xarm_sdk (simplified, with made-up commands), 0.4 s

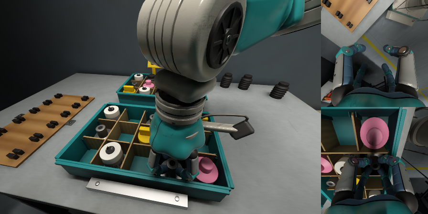R 259 -103 57, -1 0 -100, -22 98 0, 23, tips 0 -17 122, 19 0 123, 0 19 123, -17 0 122. L 391 365 198, 1 0 -100, -50 -87 0, 56, tips 0 35 123, 35 0 123, 0 -34 123, -35 0 123. Base. Head -23 37. Camera 156 -34 283, 74 -31 -60, -39 -92 0
right.set_servo_cartesian([258.9, -103.1, 57.2, 179.7, -0.4, -167.3])
right.set_gripper_position(152)
right.move_thumb(0.0, -16.6, 122.1)
right.move_index(19.3, 0.0, 122.8)
right.move_middle(0.0, 19.4, 122.7)
right.move_ring(-16.7, 0.0, 122.2)
left.set_servo_cartesian([390.8, 365.1, 198.0, -179.9, -0.3, -29.8])
left.set_gripper_position(376)
left.move_thumb(0.0, 34.7, 122.9)
left.move_index(34.7, 0.0, 123.0)
left.move_middle(0.0, -34.4, 123.3)
left.move_ring(-35.0, 0.0, 122.7)
base.move(0.0, 0.0, 0.0)
head.move(-23.0, 36.7)

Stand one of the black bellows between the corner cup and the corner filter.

right.set_servo_cartesian([267.9, -121.2, 95.8, 179.7, -0.4, -167.3])
right.set_gripper_position(536)
right.move_thumb(0.0, -48.9, 123.5)
right.move_index(49.8, 0.0, 122.8)
right.move_middle(0.0, 49.0, 122.8)
right.move_ring(-47.9, 0.0, 123.4)
left.set_servo_cartesian([390.8, 365.1, 198.1, -179.9, -0.3, -29.8])
left.move_thumb(0.0, 34.5, 122.8)
left.move_index(34.3, 0.0, 122.9)
left.move_middle(0.0, -34.5, 123.2)
left.move_ring(-35.1, 0.0, 122.6)
base.move(-0.2, 0.0, 0.0)
